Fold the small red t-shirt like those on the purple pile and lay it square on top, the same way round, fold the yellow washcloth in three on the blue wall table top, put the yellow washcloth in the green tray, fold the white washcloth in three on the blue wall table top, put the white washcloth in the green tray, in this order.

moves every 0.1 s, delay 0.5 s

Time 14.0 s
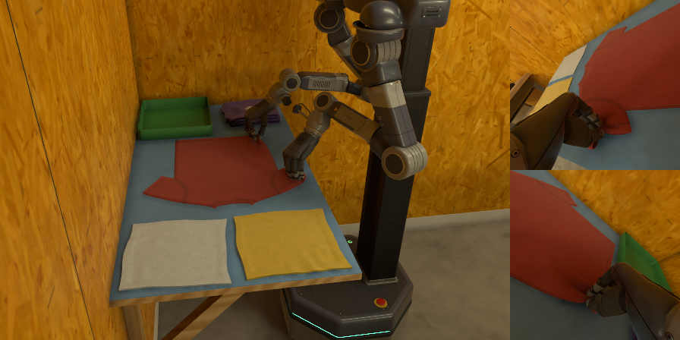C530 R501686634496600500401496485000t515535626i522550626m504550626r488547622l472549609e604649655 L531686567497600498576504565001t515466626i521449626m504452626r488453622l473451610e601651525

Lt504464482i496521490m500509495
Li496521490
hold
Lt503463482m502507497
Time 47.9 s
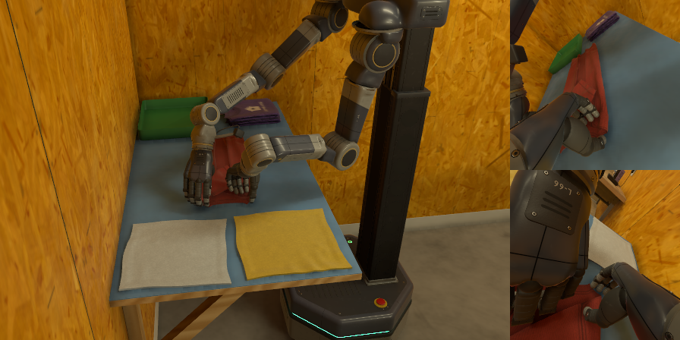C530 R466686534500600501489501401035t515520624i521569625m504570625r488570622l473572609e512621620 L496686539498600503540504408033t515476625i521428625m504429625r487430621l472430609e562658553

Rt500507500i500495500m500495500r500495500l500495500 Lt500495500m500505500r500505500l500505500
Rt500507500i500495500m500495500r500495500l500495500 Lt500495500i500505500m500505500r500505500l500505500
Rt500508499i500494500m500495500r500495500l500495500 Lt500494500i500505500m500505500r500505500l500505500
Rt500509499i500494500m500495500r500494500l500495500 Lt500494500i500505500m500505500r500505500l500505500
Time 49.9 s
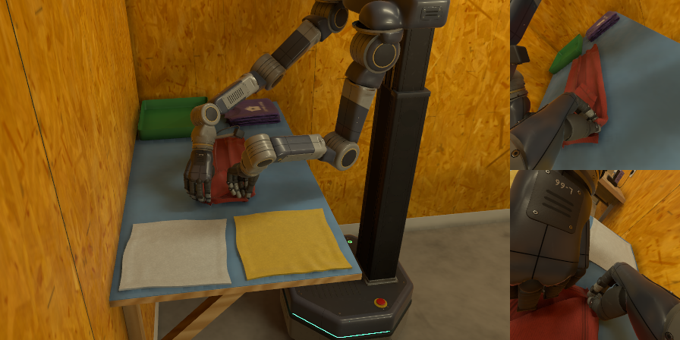C530 R466686534500600500489500401000t515538623i521549625m505548625r487547622l473549609e512621620 L496686539498600503540504408000t512455625i516440626m504443626r487450622l472448609e562658553

R501484508t504529487 L501484507498501499500
R501483509499499500500 L501483508498501499500
R501482509498499500500 L500483508498501499500
R500482509m499490494 L499482508498501499500
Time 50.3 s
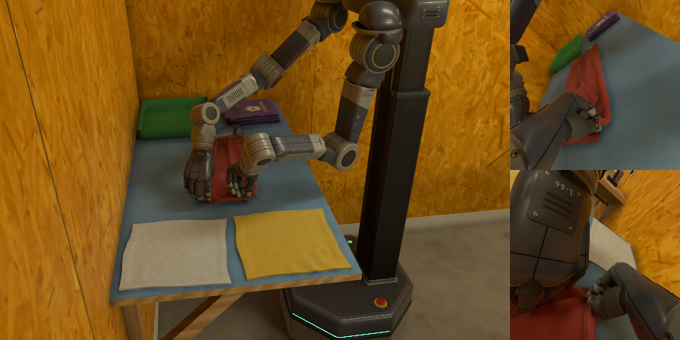C530 R466685535500600501489501401000t515539623i521548625m502547625r488547622l473549609e511623622 L496685539499600502539502408000t515454625i524441626m504442626r487450622l472448609e562659553

R500483510499499500500 L499481510498501499500e496498492
R500482512t503528486 L499481512498501499500e500499484
R500481513499499500500 L500481512498501499500e500498480
R500480514498498500500 L499481513498501500500e498497480
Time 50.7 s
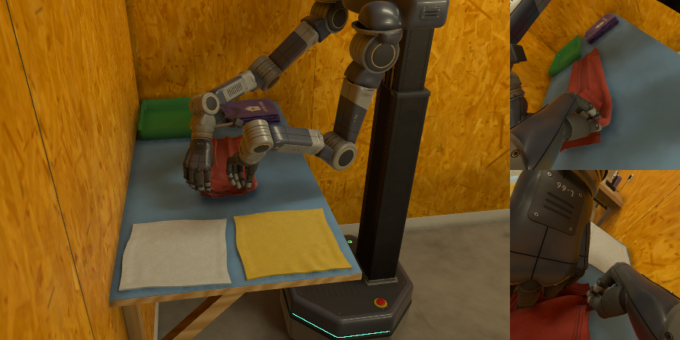C530 R466677538500600498491498400000t516540623i522548625m506548626r487547622l473549609e509625629 L496678542501600499538499407000t515454625i524441626m504442626r487450622l472448609e560658553

R499480516498498500500 L499481515498501500500e496496482
R499481517498498500500 L499481518498502499500e493495483
R499481518498498500500 L499481519498502499500e490493484
R499481520498499500500 L499481519498501499500e488492486
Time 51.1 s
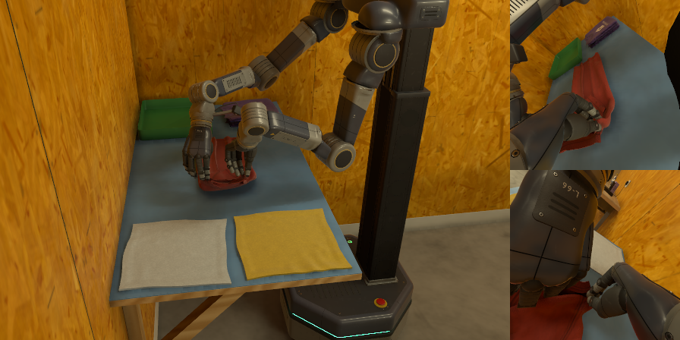C530 R465670542500600497492497400000t516540623i522548625m507548626r487547622l473549609e507627634 L495669547502600496536495407000t515453625i524441626m504442626r487450622l472448609e559657547

R499481520498499500500 L498481520497501499500e486491487
R499482521498498500500 L498482522497502499500e483490488
R498483523497498500500 L498483523497502499500e482490491
R498483524497498500500 L498484524497502499500e481489494
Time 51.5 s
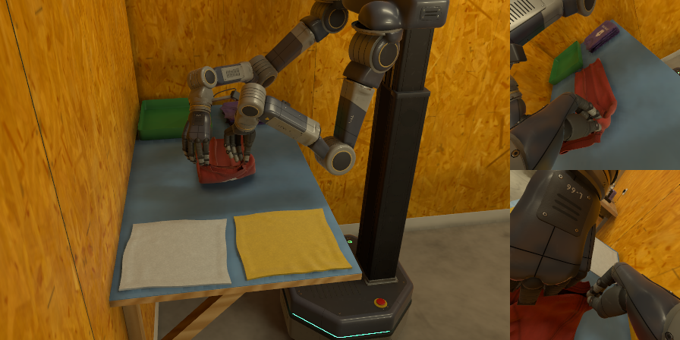C530 R464661549500600494495494400000t516540623i522548625m507548626r487547622l473549609e506628641 L495661554503600492534491406000t515453625i524441626m504442626r487450622l472448609e557655540

R498483524497498500500 L498484525497502499500e479488496
R498484525498498500500e497500517 L498484526497501499500e478487498
R498485527498498499500 L498485526497501499500e477484496
R497486528497498500500 L498486527496502499500e476480493
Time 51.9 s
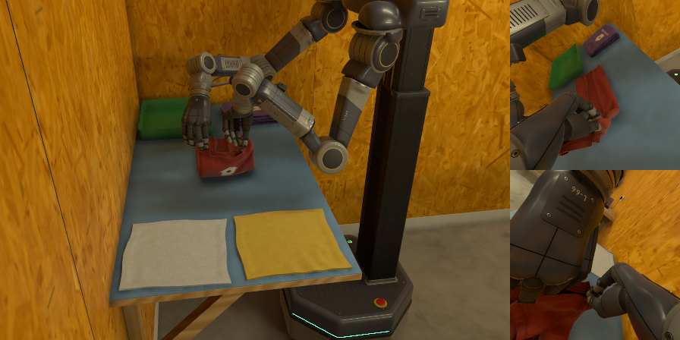C530 R463652560499599489497489401000t516540623i522548625m507548626r487547622l473549609e505630648 L493652564505599486531485406000t515453625i524441626m504442626r487450622l472448609e550651535

R497489527497498500500 L498488528496502499500e476478492
R498493527497498500500 L498493528497502499500e478480495
R498497526 L498498526497501499500e482483499
R499499516499499500500 L499500516
